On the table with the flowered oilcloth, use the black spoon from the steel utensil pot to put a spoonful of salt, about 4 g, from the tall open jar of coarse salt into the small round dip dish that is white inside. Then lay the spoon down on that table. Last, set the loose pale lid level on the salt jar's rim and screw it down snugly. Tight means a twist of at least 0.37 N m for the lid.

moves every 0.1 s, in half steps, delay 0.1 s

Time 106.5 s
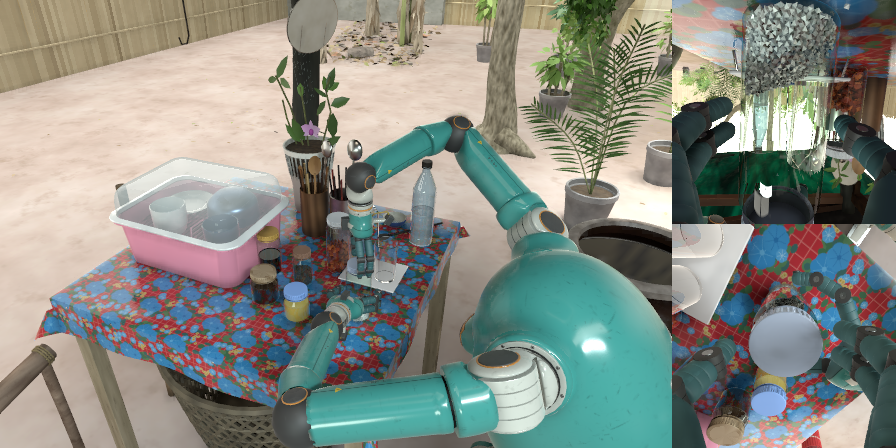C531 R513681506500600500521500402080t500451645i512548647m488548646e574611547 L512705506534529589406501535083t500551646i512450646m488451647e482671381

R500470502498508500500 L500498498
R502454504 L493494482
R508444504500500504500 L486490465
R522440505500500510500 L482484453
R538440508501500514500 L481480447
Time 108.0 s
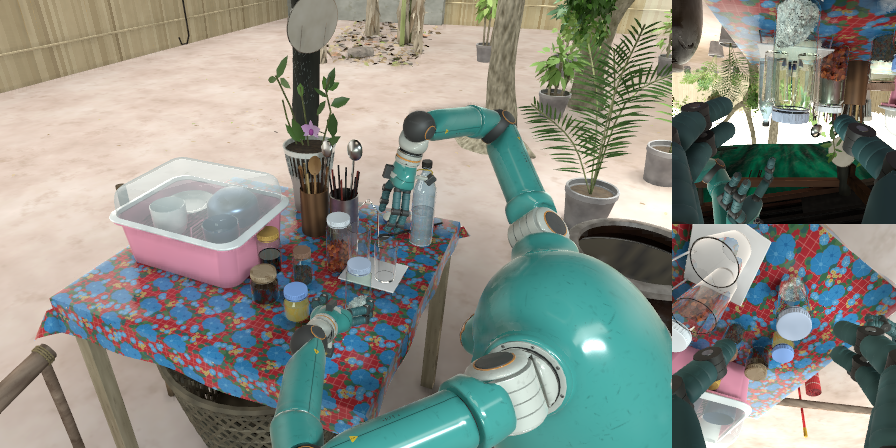C531 R530651511474597499517504401080t500451645i512548647m488548646e603610556 L504686474534530589406501535083t500551646i512450646m488451647e488661348

hold
hold
hold
hold
hold
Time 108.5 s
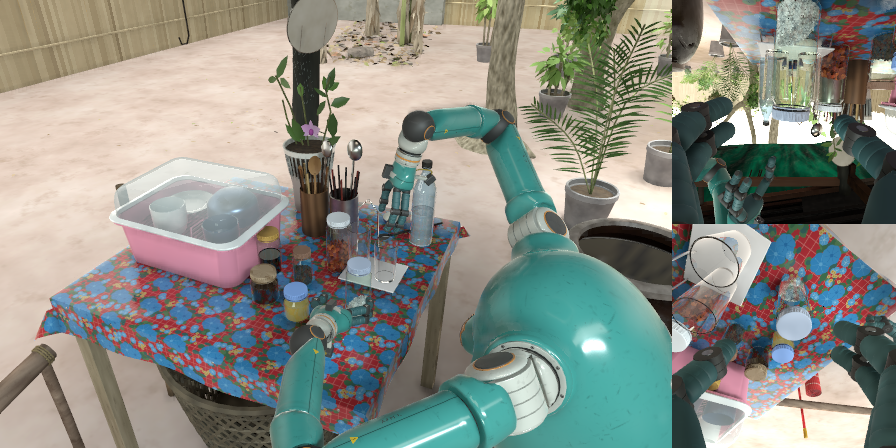C531 R529651511474597499517504401080t500451645i512548647m488548646e603610556 L504686474534529589406501535083t500551646i512450646m488451647e488661348

hold
hold
hold
hold
hold
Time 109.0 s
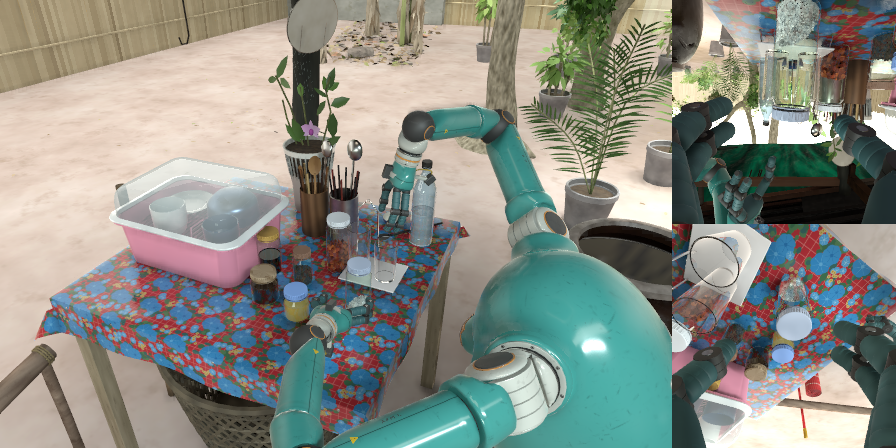C531 R529651511474597499517504401080t500451645i512548647m488548646e603610556 L504686474534529589406501535083t500551646i512450646m488451647e488661348

done
